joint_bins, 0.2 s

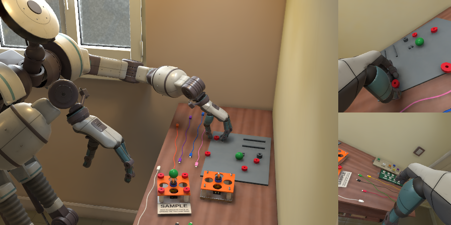R joints 83 65 -30 126 -112 98 -135, 618 -331 319, 0 0 -100, 100 0 0, 119, tips 21 -14 152, 30 130 154, 6 130 155. L joints 47 65 -24 109 42 -71 46, 700 475 28, 0 0 -100, -96 -28 0, 34, tips 21 -31 153, 34 -85 155, 9 -86 155. Torso joints 465. Base. Camera 1216 -1279 1059, -35 82 -45, 92 40 1

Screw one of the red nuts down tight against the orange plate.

128 128 128 128 128 128 128 255 128 128 128 128 128 128 128 128 128 128 128 128 128 128 128 128 65 128 126 128 128 131 128 127 131 128 128 128 128 128
